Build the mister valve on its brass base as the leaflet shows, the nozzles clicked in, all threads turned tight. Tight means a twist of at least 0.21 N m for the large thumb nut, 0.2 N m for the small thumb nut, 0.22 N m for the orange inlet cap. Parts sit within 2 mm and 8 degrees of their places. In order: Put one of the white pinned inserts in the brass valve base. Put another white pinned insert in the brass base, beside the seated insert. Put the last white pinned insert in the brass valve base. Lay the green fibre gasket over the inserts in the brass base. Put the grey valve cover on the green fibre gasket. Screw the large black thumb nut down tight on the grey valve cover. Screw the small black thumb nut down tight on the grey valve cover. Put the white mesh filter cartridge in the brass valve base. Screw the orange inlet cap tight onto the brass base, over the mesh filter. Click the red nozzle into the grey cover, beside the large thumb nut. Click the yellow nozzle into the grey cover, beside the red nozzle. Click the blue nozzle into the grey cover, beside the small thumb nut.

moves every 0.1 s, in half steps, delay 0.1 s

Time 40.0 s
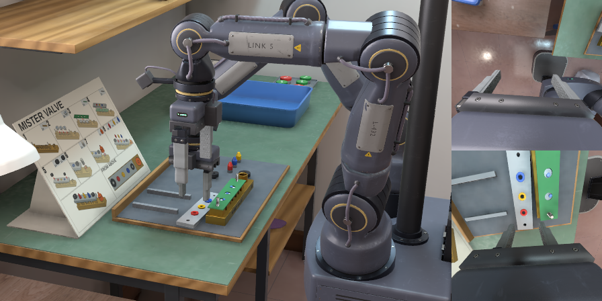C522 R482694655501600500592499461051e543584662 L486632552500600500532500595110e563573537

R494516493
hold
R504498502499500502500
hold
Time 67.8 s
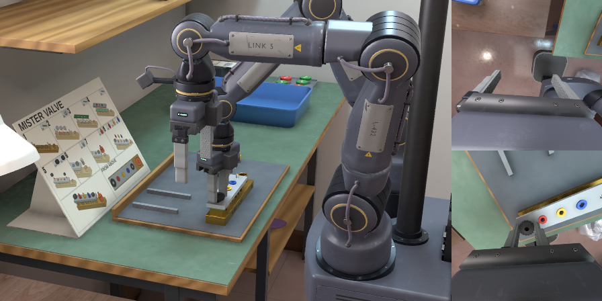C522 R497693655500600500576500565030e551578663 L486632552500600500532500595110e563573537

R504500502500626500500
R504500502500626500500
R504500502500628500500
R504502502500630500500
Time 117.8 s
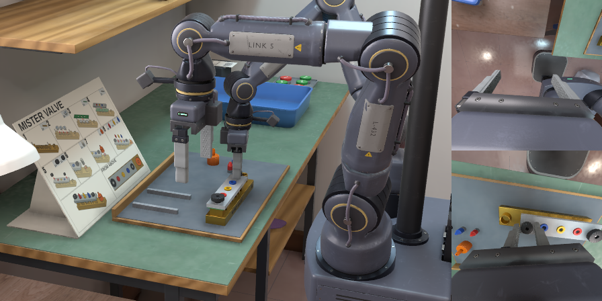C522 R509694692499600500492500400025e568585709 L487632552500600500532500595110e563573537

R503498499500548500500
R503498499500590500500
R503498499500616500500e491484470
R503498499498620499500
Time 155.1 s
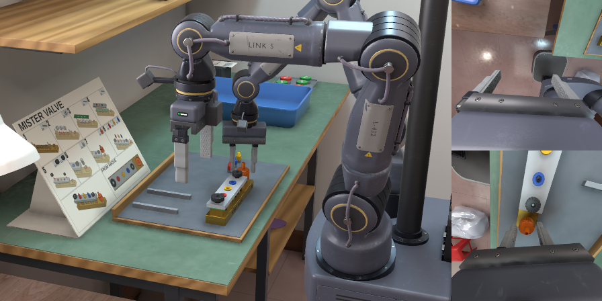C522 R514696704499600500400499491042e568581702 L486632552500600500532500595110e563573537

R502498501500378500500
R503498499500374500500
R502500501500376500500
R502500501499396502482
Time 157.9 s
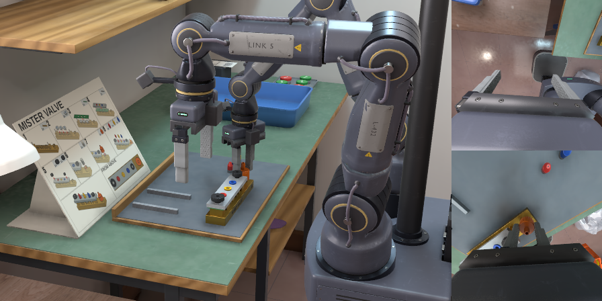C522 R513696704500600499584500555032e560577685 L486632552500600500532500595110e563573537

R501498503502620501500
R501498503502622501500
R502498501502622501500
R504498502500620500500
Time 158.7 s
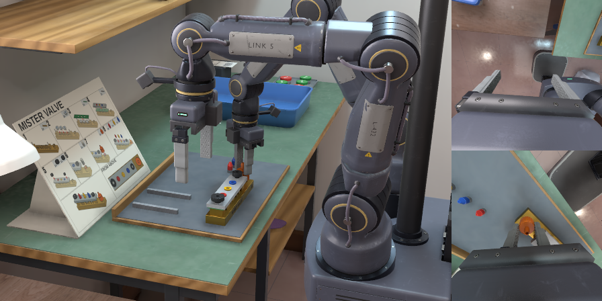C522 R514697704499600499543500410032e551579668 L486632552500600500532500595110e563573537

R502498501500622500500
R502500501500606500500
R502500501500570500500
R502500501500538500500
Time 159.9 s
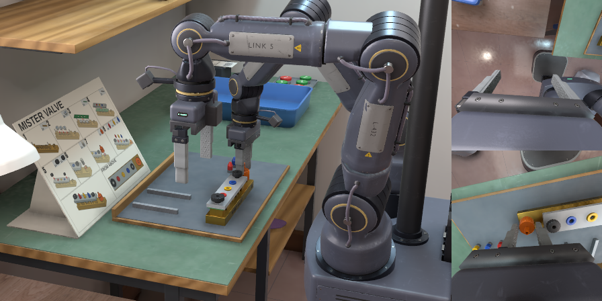C522 R514696704500600499459499409042e544584655 L486632552500600500532500595110e563573537

hold
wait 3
R501498498
hold
hold
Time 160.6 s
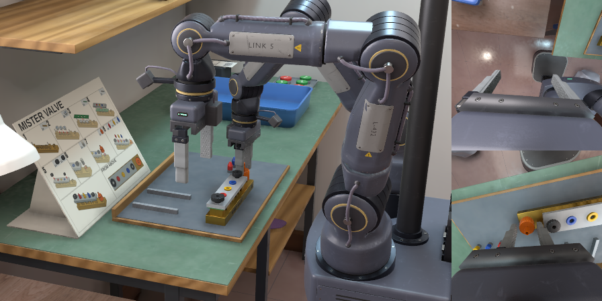C522 R514696704500600499458499409042e544585655 L486632552500600500532500595110e563573537

hold
R502484501
R501468503500496500485
R500452511500482500500
R497450523500462500500
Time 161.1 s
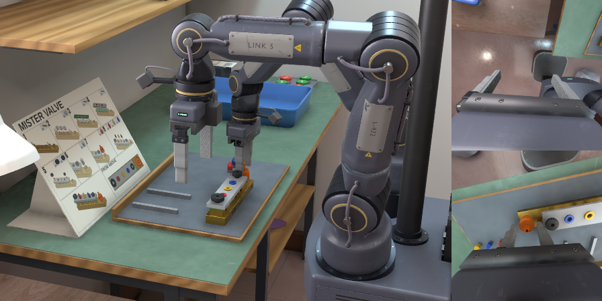C522 R514693704500600500459499409042e545583654 L486632552500600500532500595110e563573537

R492462540500434500500
R488482556500412500500
R487498564500398500500
R487504564502398501500
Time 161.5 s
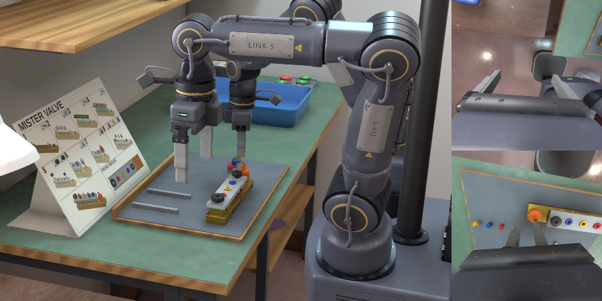C522 R512686711500600500501500400027e549580662 L487632552500600500532500595110e563573537

R487510564502400501500
R487514564500402500500
R487522557500416500500
R490528550500432500500
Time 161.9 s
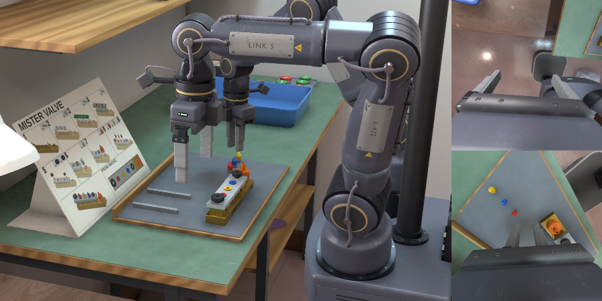C522 R508688724500600500565500424027e549581678 L487632552500600500532500595110e563573537

R493528534500456500500
R498524521500478500500
R499514508501492503500
hold
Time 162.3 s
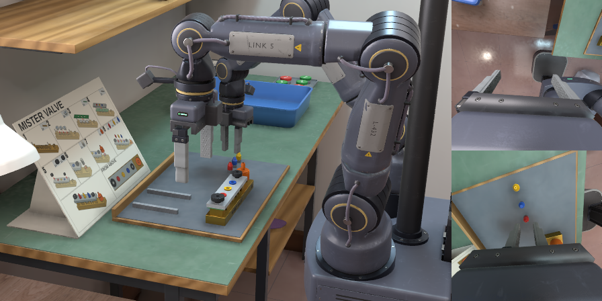C522 R506694732501600500587499451027e546586686 L486632552500600500532500595110e563573537

hold
hold
hold
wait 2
R501506498
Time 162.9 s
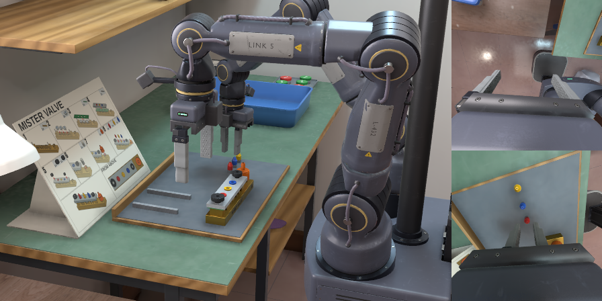C522 R506694732500600501588501452027e546586687 L487632552500600500532500595110e563573537

R502516496498500499500
R502530496
R501538498
R501540498
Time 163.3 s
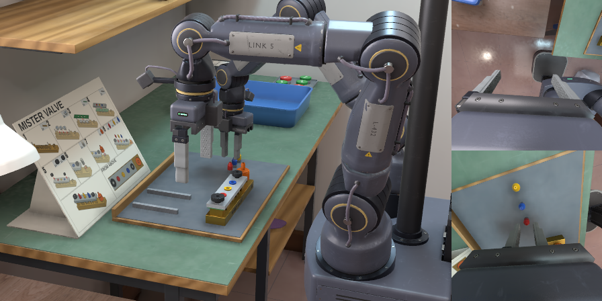C522 R506699732500600500588500452027e545587688 L487632552500600500532500595110e563573537

R501538498
R503524499
hold
R502500501
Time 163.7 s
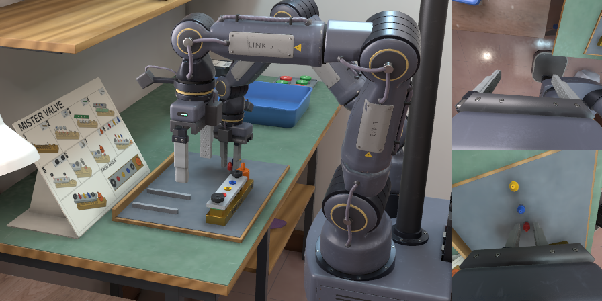C522 R506705732500600500588500452027e541591689 L486632552500600500532500595110e563573537

R502498501500500500473
hold
hold
hold
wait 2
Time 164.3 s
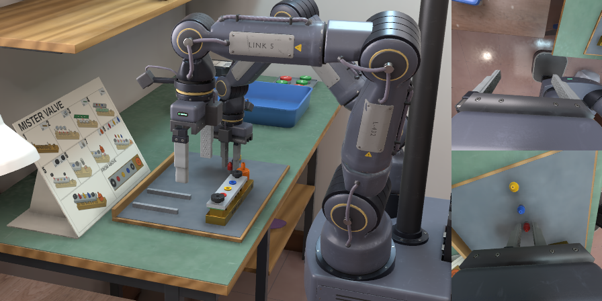C522 R506705732500600500588500452016e541591689 L487632552500600500532500595110e563573537

hold
hold
R501490498
R501478498
R502460496
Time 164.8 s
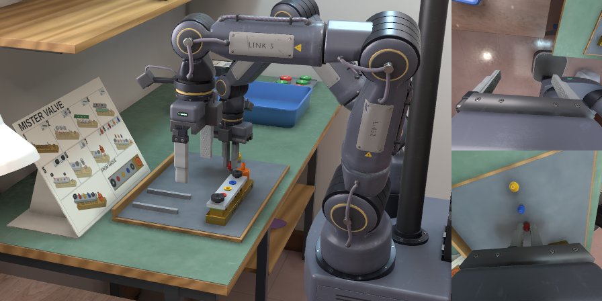C522 R506704732500600500588500452013e541591689 L486632552500600500532500595110e563573537

R499448487
R496442457
R494442426e527462440
R490450398
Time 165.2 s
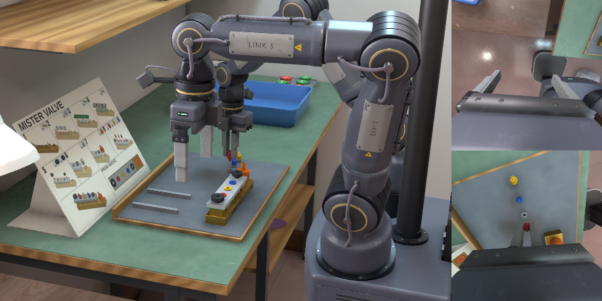C522 R505694726500600500588500452013e546585685 L487632552500600500532500595110e563573537

R488464387
R489476385
R488482382
R489488381
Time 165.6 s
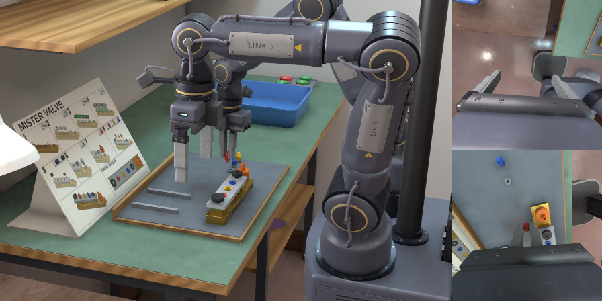C522 R503687704500600500588500452013e552579671 L487632552500600500532500595110e563573537

R488494378
R489498385
R489500390
R490504405
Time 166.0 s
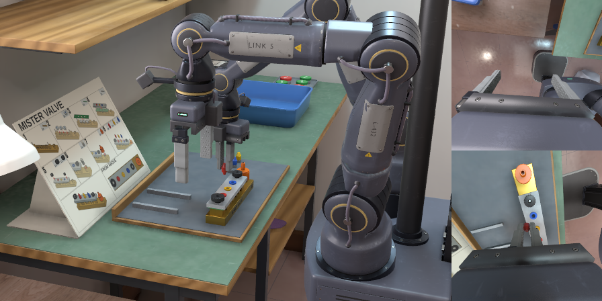C522 R501686676500600500588500452013e556576655 L486632552500600500532500595110e563573537

R493508423
R495508450
R500506470
R501502487
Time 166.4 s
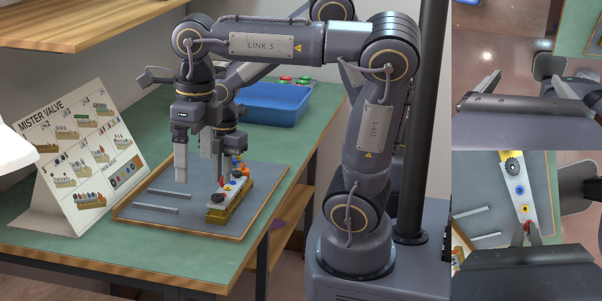C522 R500687665500600500588500452013e556577650 L486632552500600500532500595110e563573537

R502500494
hold
hold
R502500501
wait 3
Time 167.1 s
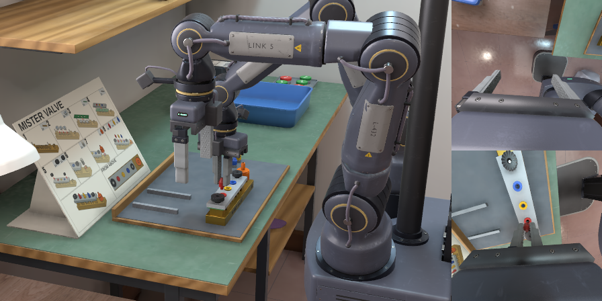C522 R500688664500600500588500452013e556578649 L486632552500600500532500595110e563573537

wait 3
R504506500
R508512501
R508516501
R504516502
R502516501
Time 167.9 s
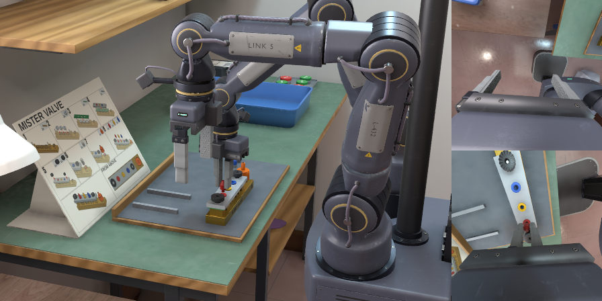C522 R500690664500600500588500452013e556578649 L486632552500600500532500595110e563573537

R502516501
R502518501502500501500
R502526501
R504530502
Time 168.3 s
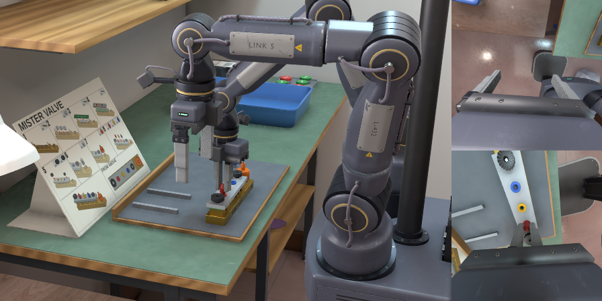C522 R500692663500600500588500452013e554579648 L487632552500600500532500595110e563573537

R504530502
R504524502
hold
R504512502
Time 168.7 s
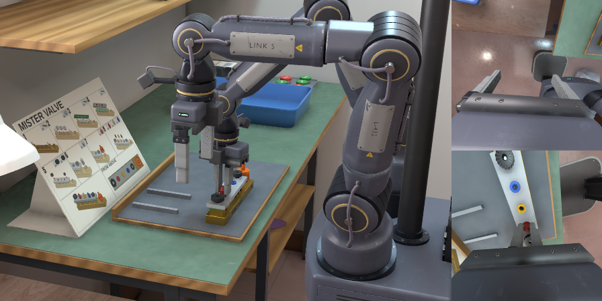C522 R500693663499600500588501452013e553579648 L487632552500600500532500595110e563573537

R504502502
R504500502
hold
hold
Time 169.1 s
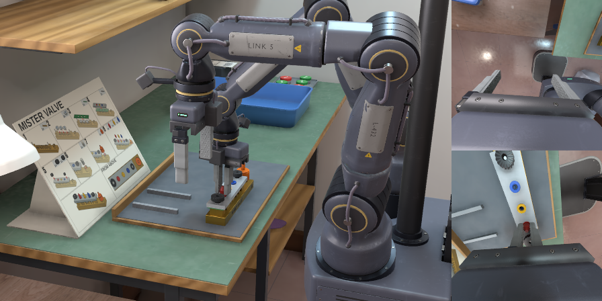C522 R500693663500600500588501452013e554579648 L486632552500600500532500595110e563573537

hold
R504498502
R502496501
hold
hold
hold
R504496502500500500513
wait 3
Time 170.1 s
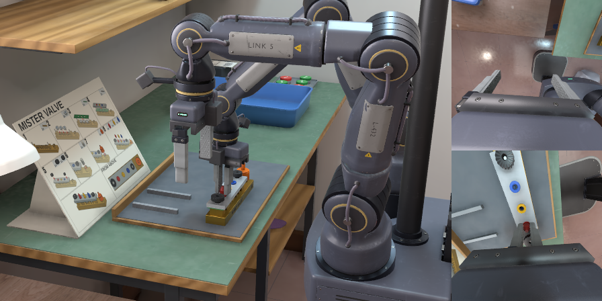C522 R500693663500600500588501452013e554579648 L486632552500600500532500595110e563573537

hold
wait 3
R502498501
R502496501
R502482501
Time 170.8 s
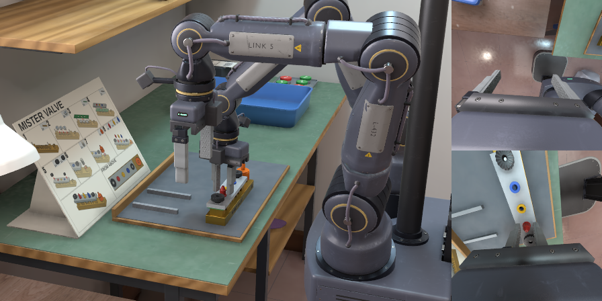C522 R500693664500600500588500452026e554579648 L486632552500600500532500595110e563573537

R503468508500498500500
R508462538500490500500
R514468575500480500500
R518480607500474500500
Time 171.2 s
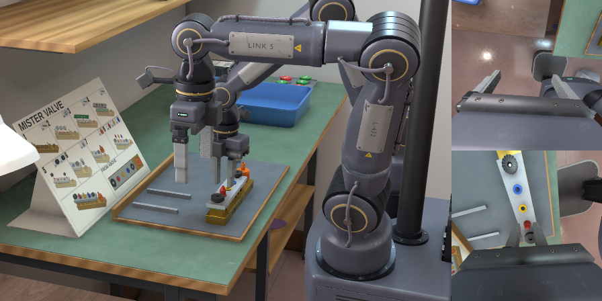C522 R501687668500600501590500456026e558576653 L487632552500600500532500595110e563573537

R521490626498470499500
R524498631498468499500
R524502635500466500500
R524504631502466501500
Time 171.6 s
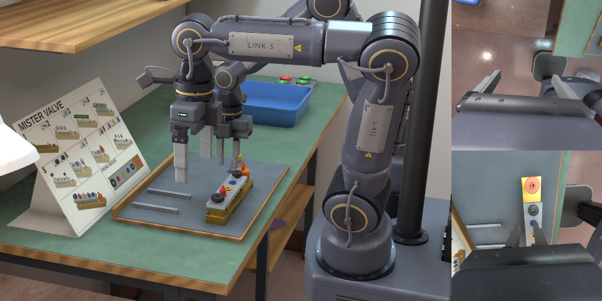C522 R504685690500600499596500473026e558575666 L486632552500600500532500595110e563573537

R523504628502468501500
R523508633500468500500
R524512631500468500500
R524518631500470500500
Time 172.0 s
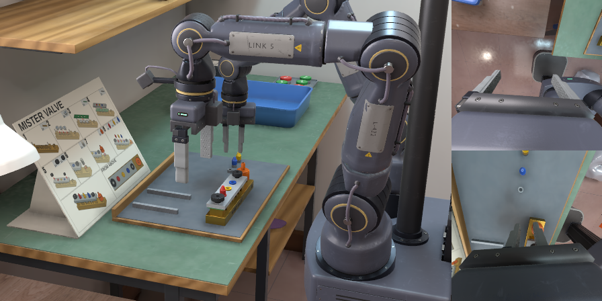C522 R508687720500600500600500499026e556580686 L487632552500600500532500595110e563573537

R521520626500472500500
R519524605500478500500
R516526587501484503500
R512522559501490503500
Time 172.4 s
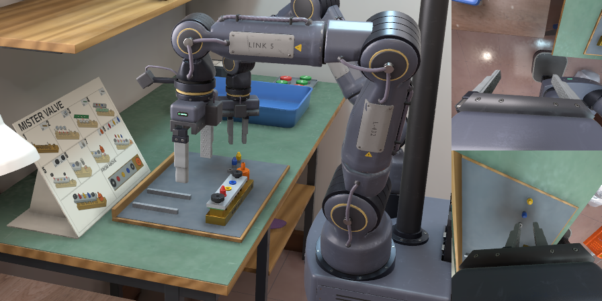C522 R511691742501600499599500515026e553585696 L487632552500600500532500595110e563573537

R507516535
R504510517
hold
hold
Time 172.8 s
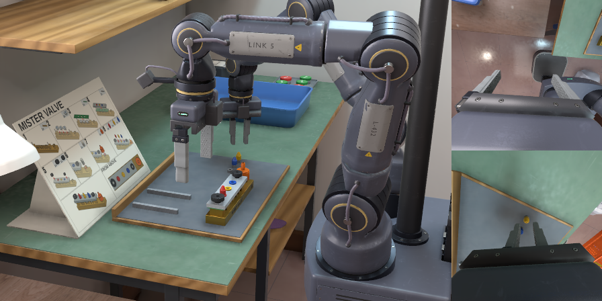C522 R512695751500600499598500520026e552589702 L487632552500600500532500595110e564573537

hold
R501498498
hold
R501498498
R501498498
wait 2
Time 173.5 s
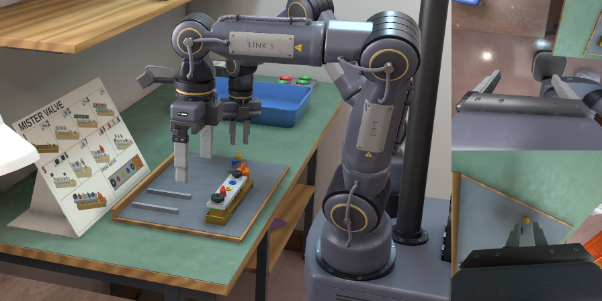C522 R512695751500600500598501520026e552589702 L487632552500600500532500595110e563573537

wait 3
R501506498
R502514496
R502526496
R502536496
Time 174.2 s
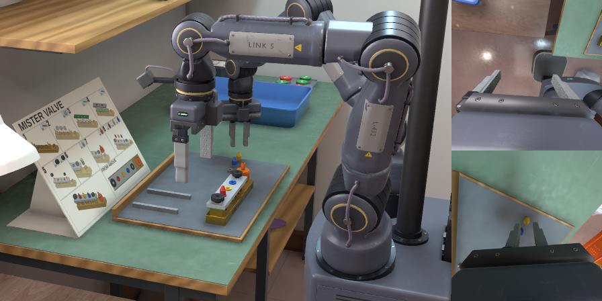C522 R512697751500600500598500520026e551590702 L487632552500600500532500595110e563573537

R501540498501500498500
R503538499
R502524501
hold
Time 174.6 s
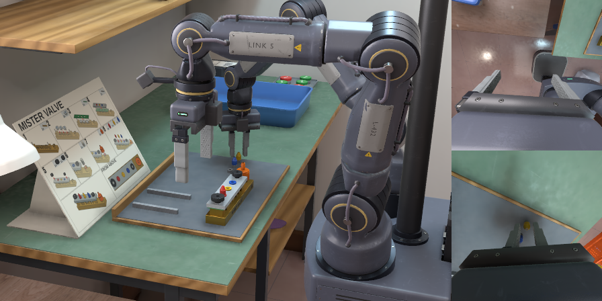C522 R512705751501600500598499520026e548594704 L486632552500600500532500595110e563573537

hold
R501496498499500502474
hold
hold
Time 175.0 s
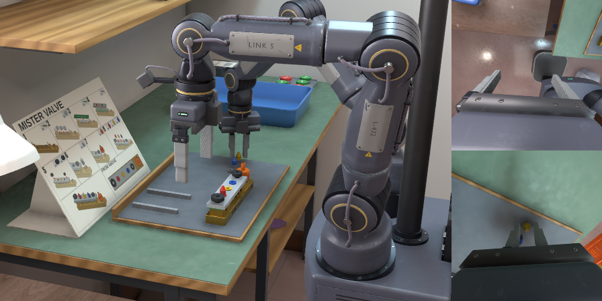C522 R512705751500600500598500520026e547594704 L487632552500600500532500595110e564573537

hold
hold
hold
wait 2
R503488499
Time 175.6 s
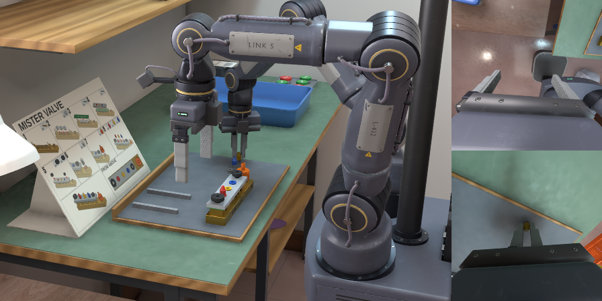C522 R512705751500600500598500520013e548594704 L487632552500600500532500595110e563573537

R501474498
R499452491e509476478
R498438480
R494430446501502498500
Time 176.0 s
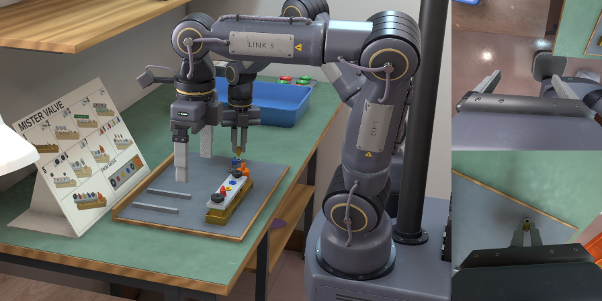C522 R512699750500600500598500520013e549592703 L487632552500600500532500595110e563573537

R491434412
R487446384501504498500
R487460375500504500500
R484476372500504500500
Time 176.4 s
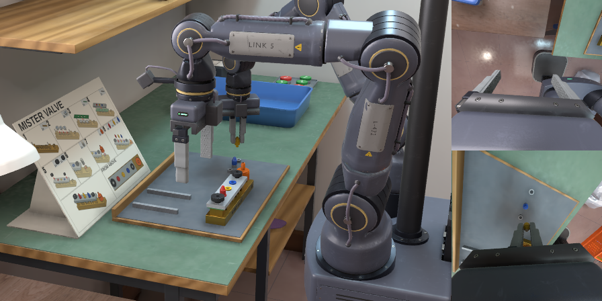C522 R510687731500600500598500517013e555581691 L487632552500600500532500595110e563573537

R485484370500504500500
R483490368500504500500
R483496368500504500500
R483502368498504499500
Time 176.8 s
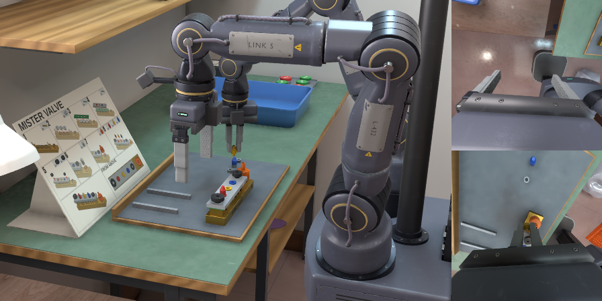C522 R507683704500600501599500515013e561575679 L487632552500600500532500595110e563573537

R486508373498504499500
R489514391500504500500
R491516412
R495516439
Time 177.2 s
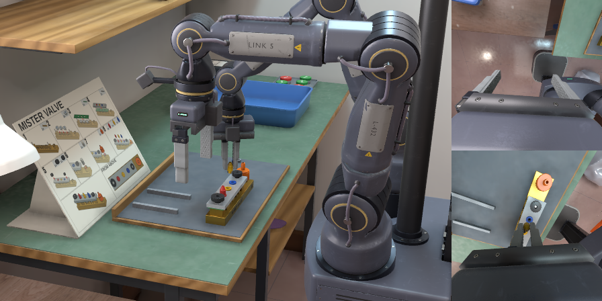C522 R504686680501600501599499512013e560574667 L486632552500600500532500595110e563573537

R496512464
R500508485497500501500
R500504494
R503500499
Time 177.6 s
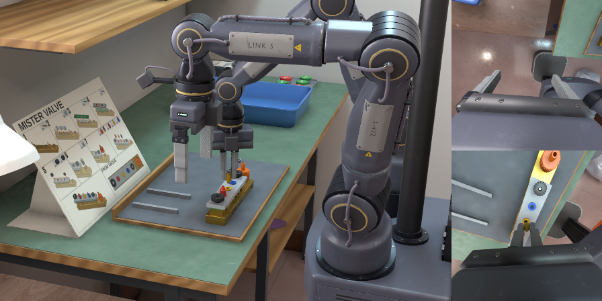C522 R504688673501600501599499512013e559575662 L486632552500600500532500595110e563573537

hold
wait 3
R503500503
hold
hold
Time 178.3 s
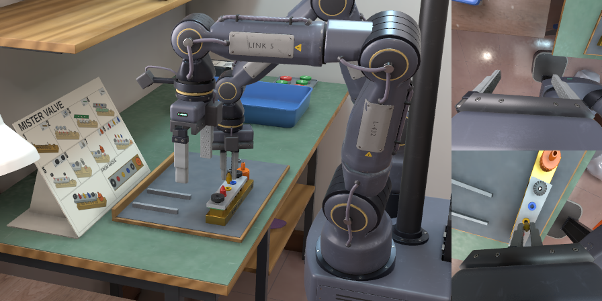C522 R504688673500600500599499512013e559575662 L486632552500600500532500595110e563573537

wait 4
R500504500500502500500
R500510500499502502500
R500514500
R503516499
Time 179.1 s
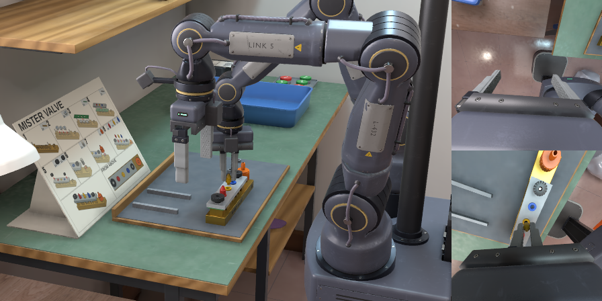C522 R503689673500600500599500511013e558575662 L486632552500600500532500595110e563573537

R503516499
R502516501
R502520501
R502524501
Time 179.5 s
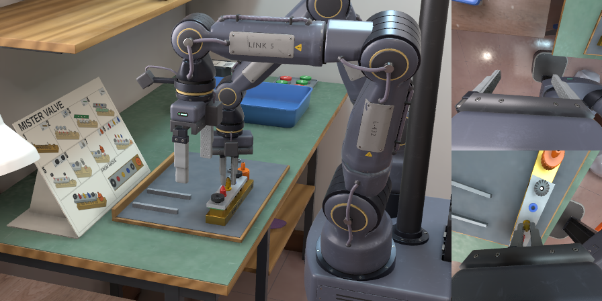C522 R503692673499600500599501511013e556576662 L487632552500600500532500595110e563573537

R502528501
R504532502
R504530502
R504520502
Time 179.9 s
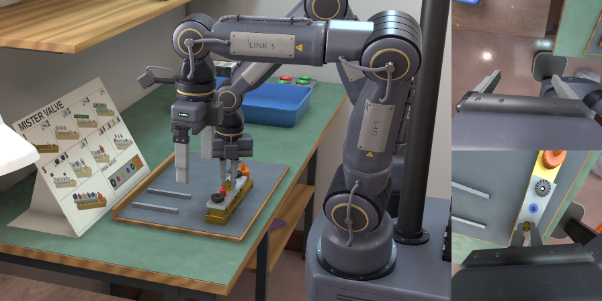C522 R503693673499600500599501511014e554577662 L487632552500600500532500595110e563573537

R504510502
R504502502
R504500502
hold
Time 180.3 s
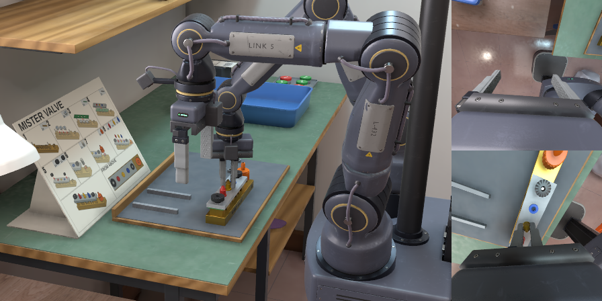C522 R503694673499600500599501511013e555577662 L486632552500600500532500595110e563573537

hold
R502498501
R502496501
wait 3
R502496501500500500513
hold
hold
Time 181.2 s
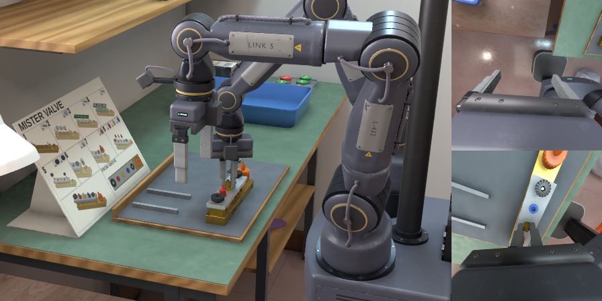C522 R503694673500600500599500511013e555577662 L486632552500600500532500595110e563573537

hold
hold
hold
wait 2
R504484500
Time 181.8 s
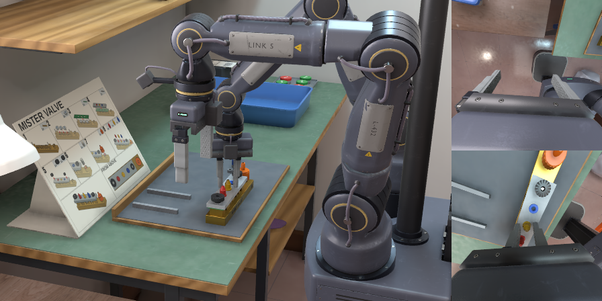C522 R503693673500600500599500511026e555577662 L486632552500600500532500595110e563573537

R504468506
R506460533
R510468565500498500500
R513478599500496500500
